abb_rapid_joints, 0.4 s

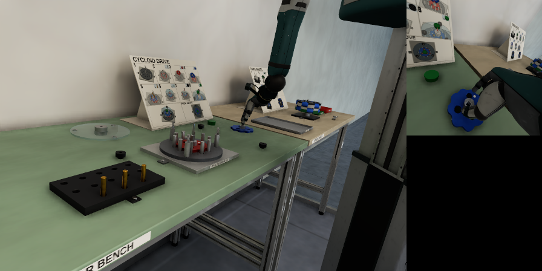R joints 77 89 87 -39 31, 216 -526 45, 34 -9 -94, -19 -98 2, 26, tips 15 19 124, 15 75 125, 7 44 74. Torso joints 980. Base. Camera 559 652 297, -14 -95 -27, -99 11 12
MoveAbsJ [76.6,89.0,86.7,-38.6,31.2], vmax, fine, tool0;
g_MoveTo 25.9;
Set_thumb [15.0,18.6,124.0];
Set_index [15.0,75.4,125.2];
Set_middle [6.5,43.6,74.1];
Set_torso [980.5];
Set_base [0.0,0.0,0.0];

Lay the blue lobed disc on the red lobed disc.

MoveAbsJ [77.0,90.5,85.5,-39.3,31.8], vmax, fine, tool0;
g_MoveTo 24.5;
Set_thumb [15.0,20.6,124.0];
Set_index [15.0,73.4,125.2];
Set_middle [6.5,43.7,74.2];
